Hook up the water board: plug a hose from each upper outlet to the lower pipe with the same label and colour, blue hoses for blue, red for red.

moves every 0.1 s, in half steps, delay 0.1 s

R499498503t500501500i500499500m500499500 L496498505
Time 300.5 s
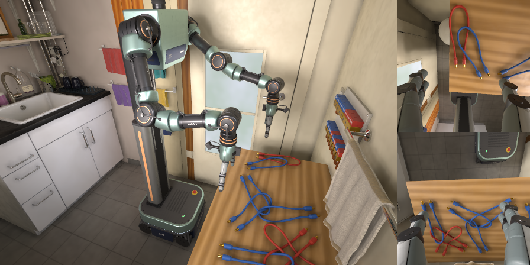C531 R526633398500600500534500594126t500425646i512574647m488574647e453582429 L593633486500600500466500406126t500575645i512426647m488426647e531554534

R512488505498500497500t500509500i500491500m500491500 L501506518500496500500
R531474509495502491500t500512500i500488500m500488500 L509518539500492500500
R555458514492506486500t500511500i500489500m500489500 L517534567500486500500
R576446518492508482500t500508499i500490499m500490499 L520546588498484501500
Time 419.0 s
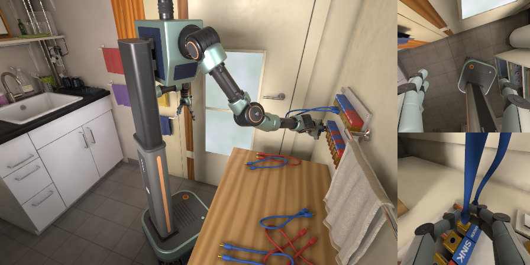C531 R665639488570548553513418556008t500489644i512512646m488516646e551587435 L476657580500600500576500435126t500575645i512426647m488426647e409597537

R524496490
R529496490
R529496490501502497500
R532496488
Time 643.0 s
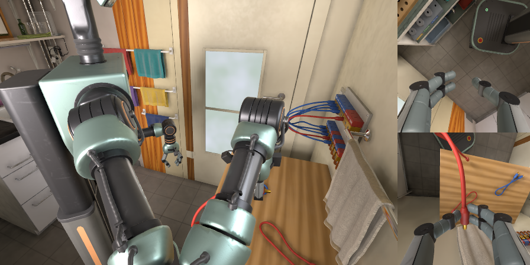C531 R536602343509599512528486595010t500488643i512514646m488515646e490576274 L462680473500600500409500458029t500524646i512477647m488477646e386621450

R459576471486558515500
R470576476488554507500
R481566483491540505500
R487554489496528505500
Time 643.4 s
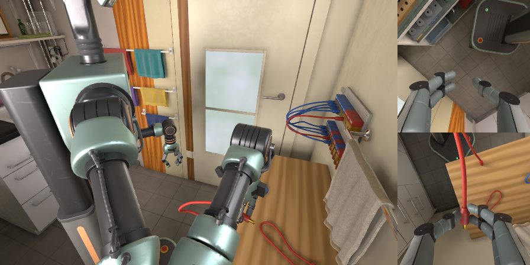C531 R529616337502600502560497580010t500488643i512514646m488515646e485578272 L462680473500600500409500458029t500524646i512477647m488477646e386621450

R491530496499514503500
R496510500t500528483i500477488m500474487
Rt500523487i500480491m500478490
Rt500522489i500482492m500479491
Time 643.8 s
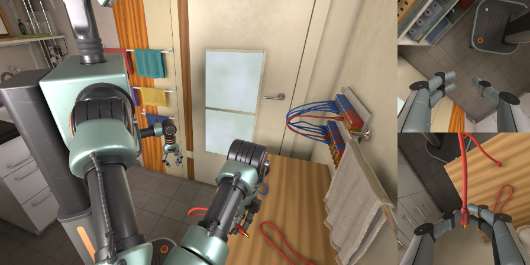C531 R527624335500600499570500571010t500488643i512514646m488515646e482582273 L462680473500600500409500458029t500524646i512477647m488477646e386621450

hold
hold
R498496501
R501496502
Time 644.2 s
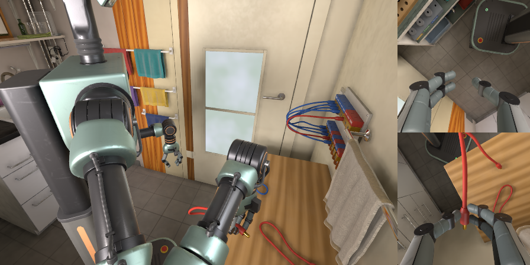C531 R527624336500600500570500572010t500488644i512514646m488515646e482583273 L462680473500600500409500458029t500524646i512477647m488477646e386621450

hold
hold
hold
R497494502 L498496501
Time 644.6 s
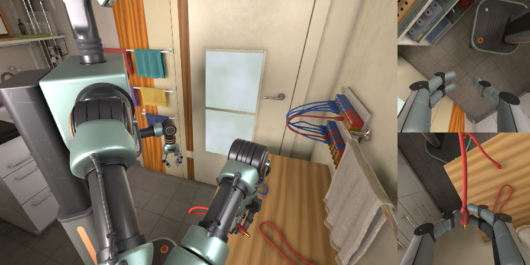C531 R528624336500600500570500572010t500488644i512514646m488515646e482584274 L462680473500600500409500458029t500524646i512477647m488477646e386621450

R497484502e500484500 L498486501e498486501
R498470501e499468498 L498472501e500472500
R497458499e501454497 L498458501e500458500
R497448499501500502500e502446496 L498448501e498456501
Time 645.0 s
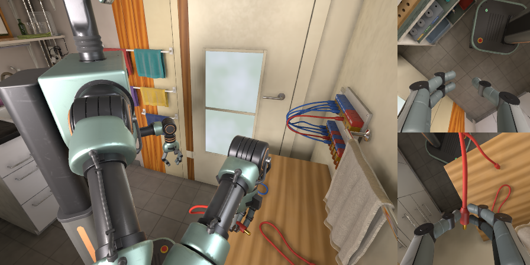C531 R528619336500600500570500572010t500488644i512514646m488515646e482578274 L462676473500600500409500458029t500524646i512477647m488477646e386616450

R496444500e505444497 L498444501e498456501
R498448501e503450498 L498450501e498456501
R497452502e502454499 L498454501e498456501
R498454501e500456500 L497456502e500456500
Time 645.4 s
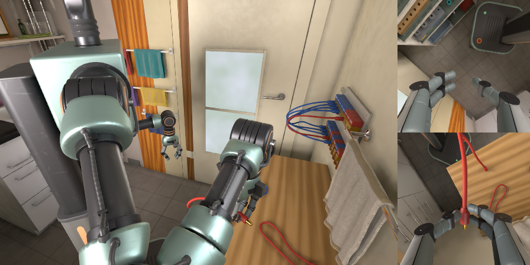C531 R527610336500600500570500572010t500488644i512514646m488515646e483570273 L462667473500600500409500458029t500524646i512477647m488477646e386609451

R498454501t500524487i500480491m500478490e500456500 L498456501e499456498
R498456501t500526485i500479490m500476489e500458500 L497456499e499456498
R496454500t500529482i500476488m500474487e500456500 L497454499e499456498
R496454500t500530481i500475487m500472486e500454500 L497456499e500456500
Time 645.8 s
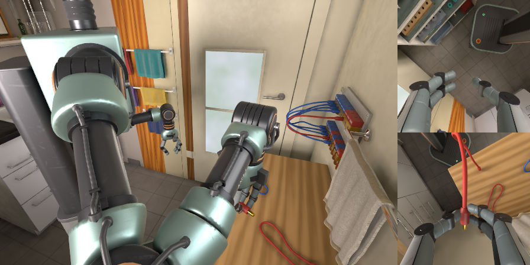C531 R528601336500600500570500572010t500488644i512514646m488515646e483561273 L462658473500600500409500458029t500524646i512477647m488477646e386600451

R497458502t500531480i500474486m500471485e500458500 L498460501e500458500
R498460501e497462502 L498462501e500456500
R498470501e493472504 L498472501e499460498
L498484501
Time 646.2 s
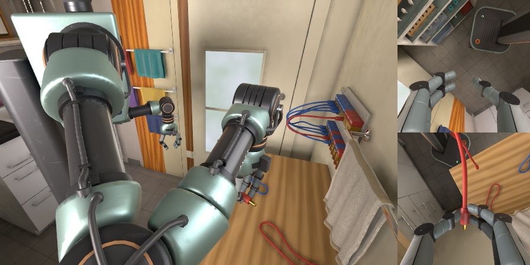C531 R528592336500600500570500572010t500488643i512514646m488515646e482552273 L462649473500600500409500458029t500524646i512477647m488477646e386591451

hold
hold
hold
hold
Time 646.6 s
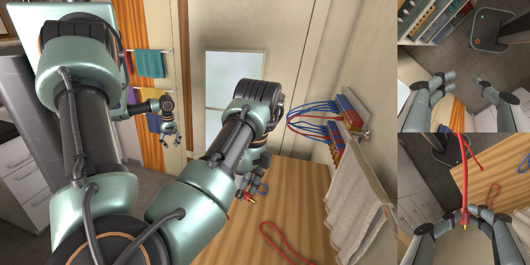C531 R528591336500600500570500572010t500488643i512514646m488515646e482551274 L462648473500600500409500458029t500524646i512477647m488477646e386588450

hold
hold
hold
hold
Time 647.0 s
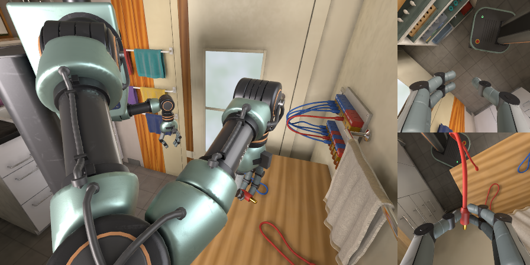C531 R528591336500600500570500572010t500488643i512514646m488515646e482551274 L462647473500600500409500458029t500524646i512477647m488477646e386588450

hold
hold
hold
hold
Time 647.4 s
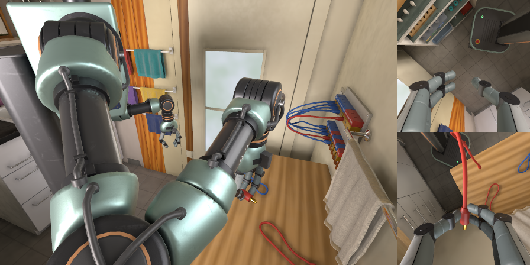C531 R528591336500600500570500572010t500488643i512514646m488515646e482551274 L462647473500600500409500458029t500524646i512477647m488477646e386588450

hold
B504504507
B513513522
B525524541
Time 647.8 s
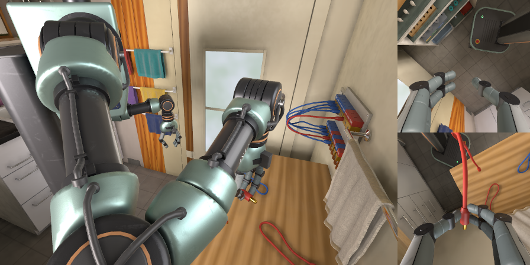C531 R528591336500600500569500572010t500488643i512514646m488515646e483551275 L462647473500600500410500457029t500524646i512477647m488477646e386588451

B533532555
B537537563
B539539566
B536537562
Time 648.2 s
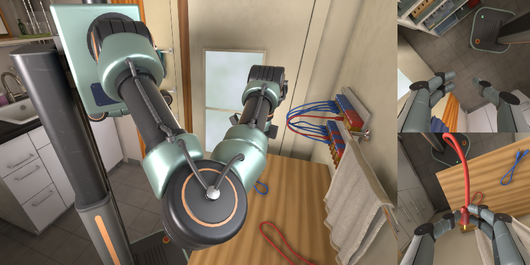C531 R541591368500600500558500581010t500488643i512514646m488515646e505552301 L457647494500600500417500445029t500524646i512477647m488477646e385588462

B529530550
L492496491 B518519533
B509508516
R496498481 B509503513
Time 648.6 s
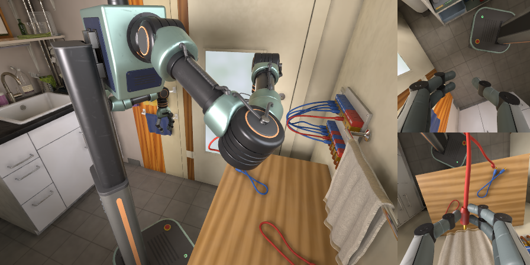C531 R551591405499600499546501589010t500488643i512514646m488515646e525550330 L448648517500600499426499433029t500524646i512477647m488477646e381588472

B519503524
B535508544
B547513558
B555516565
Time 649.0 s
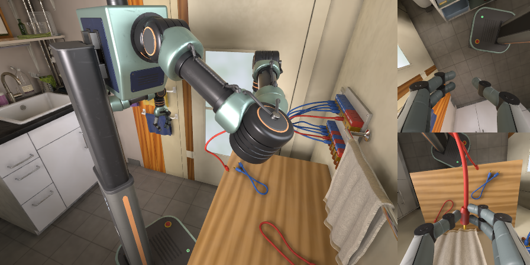C531 R555590414500600501539499592010t500488643i512514646m488515646e536550343 L445646520500600501431501428029t500524646i512477647m488477646e383588474

Rt500526484i500478489m500475488 B555516565
Rt500523487i500480491m500478490 B549514559
Rt500526484i500478489m500475488 B538511548
Rt500529482i500475487m500472486 B522506530
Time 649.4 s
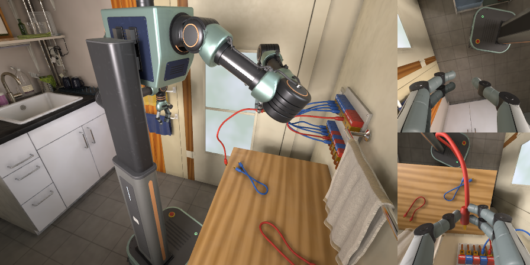C531 R569591462499600499522501598010t500488643i512514646m488515646e562551384 L442648545500600499445499416029t500524646i512477647m488477646e387588484

Rt500526485i500478489m500475488
Rt500524487i500479491m500477490
Rt500527484i500477489m500474488
Rt500530481i500474487m500471486
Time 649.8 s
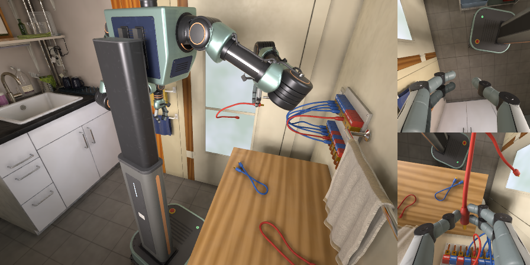C531 R569590471500600500516500599010t500488643i512514646m488515646e568549394 L437647547500600500450500414029t500524646i512477647m488477646e388588485

Rt500531480m500471485
Ri500474486
hold
hold
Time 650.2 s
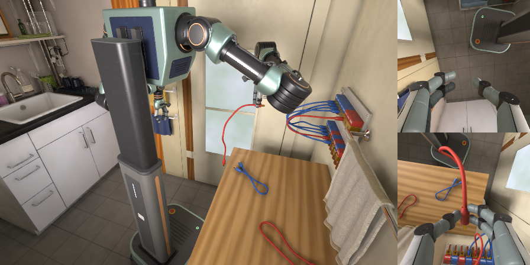C531 R570591472500600500517500599010t500488643i512514646m488515646e568550394 L438648548500600500450500414029t500524646i512477647m488477646e388588486

hold
hold
hold
hold
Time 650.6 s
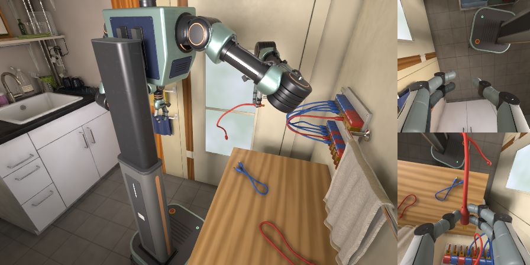C531 R570591471500600500516500599010t500488643i512514646m488515646e568550395 L438647547500600500450500414029t500524646i512477647m488477646e388588486

hold
hold
hold
hold
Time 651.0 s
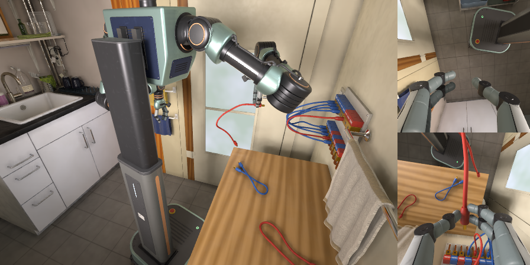C531 R570591472500600500517500599010t500488643i512514646m488515646e568550395 L438648548500600500450500414029t500524646i512477647m488477646e388588486

hold
hold
hold
hold
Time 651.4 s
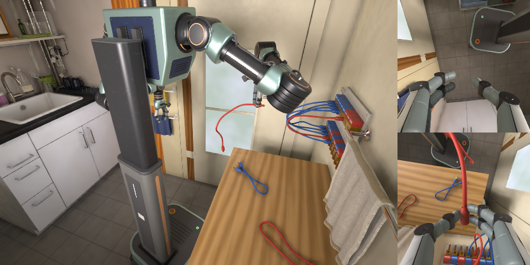C531 R570591472500600500517500599010t500488643i512514646m488515646e568550395 L438648548500600500450500414029t500524646i512477647m488477646e388588486

hold
hold
hold
hold
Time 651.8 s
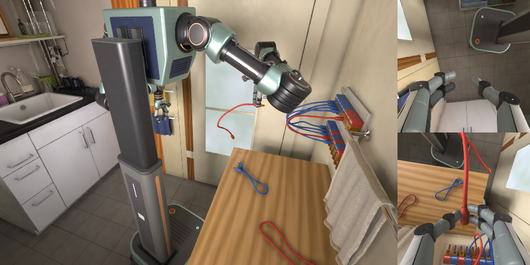C531 R570591472500600500517500599010t500488643i512514646m488515646e568550395 L438648548500600500450500414029t500524646i512477647m488477646e388588486

R522502489494500501500
R547508477489502502500
R575514465484504505500
R590516456482504506500
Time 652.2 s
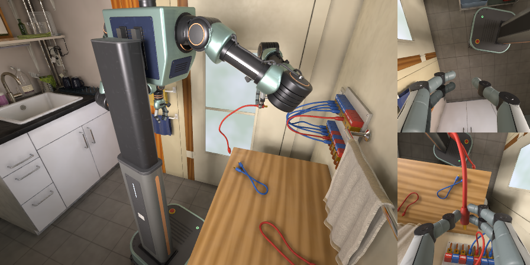C531 R576592468499600494517506598010t500488643i512514646m488515646e569546394 L438648548500600500450500414029t500524646i512477647m488477646e388588486

R599514448484506505500t500526485i500478489m500475488
R605510442485508502500t500523487i500480491m500478490
R607504437486508504500t500523488
R604498436490508506500
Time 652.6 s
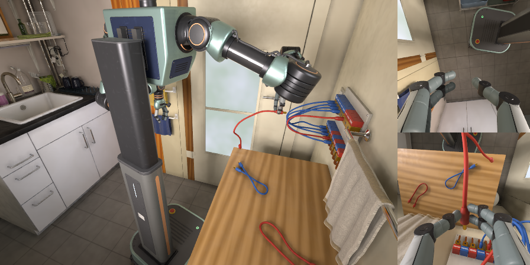C531 R598595457494598483522518596010t500488643i512514646m488515646e572541393 L438648548500600500450500414029t500524646i512477647m488477646e388588486

R604492432494508501500t500527485i500477489m500475488
R604490432496510498500t500530481i500475487m500472486
R601488435500508493500t500531480i500474486m500471485
R600492441502508492500
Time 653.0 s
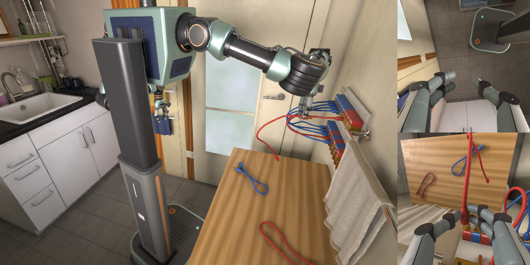C531 R617595445491598480527522594010t500488644i512514646m488515646e574537394 L438648548500600500450500414029t500524646i512477647m488477646e388588486

R589502447502506492500
R571518458
R547524474498500497500
R526522489497498499500
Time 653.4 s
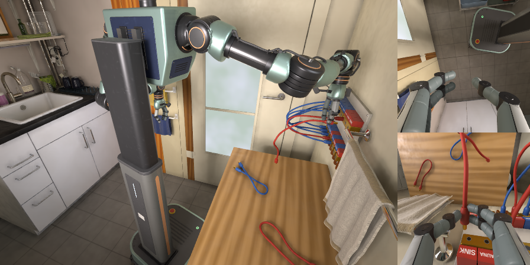C531 R637596433494598482531519593009t500488643i512514646m488515646e575542400 L438648547500600500450500414029t500524646i512477647m488477646e388588486

R510512497
Rt500526485i500477489m500475488
Rt500522489i500481492m500479491
hold
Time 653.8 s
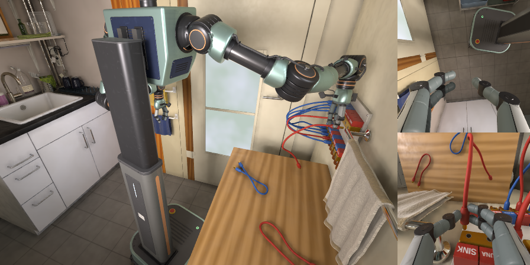C531 R640599432494598480531521593010t500488643i512514646m488515646e575544402 L438648548500600500450500414029t500524646i512477647m488477646e388588486

hold
hold
hold
hold
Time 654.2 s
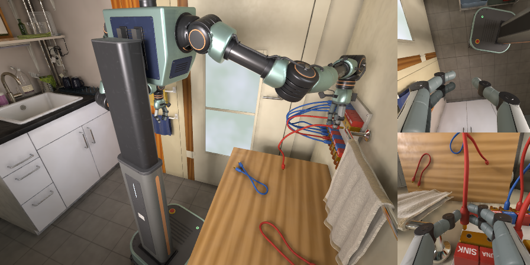C531 R640599432494598480531521593010t500488644i512514646m488515646e575544402 L438648547500600500450500414029t500524646i512477647m488477646e388588486

hold
hold
hold
hold
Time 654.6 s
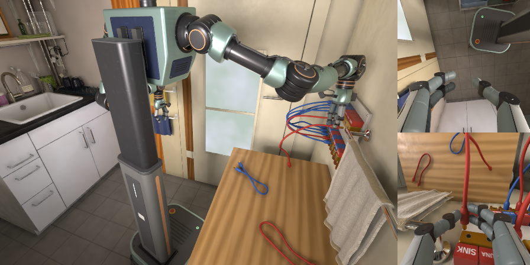C531 R640599432494598480531521593010t500488644i512514646m488515646e575544402 L438648548500600500450500414029t500524646i512477647m488477646e388588486

hold
hold
hold
hold
